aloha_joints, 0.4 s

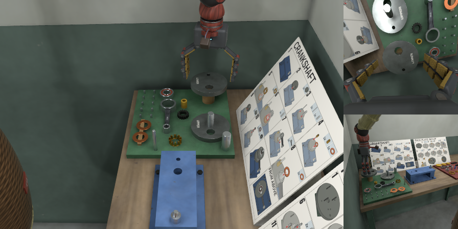R joints -11 52 14 56 1 58 -48, 790 148 106, -1 1 -100, -85 53 1, 132. Torso joints 302. Camera 418 -713 743, 21 74 -64, 95 -31 -4
[-0.188, 0.899, 0.253, 0.983, 0.009, 1.007, -0.832, 1.00, 0.302]

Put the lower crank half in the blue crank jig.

[-0.192, 0.931, 0.266, 0.974, -0.006, 0.971, -0.812, 1.00, 0.302]
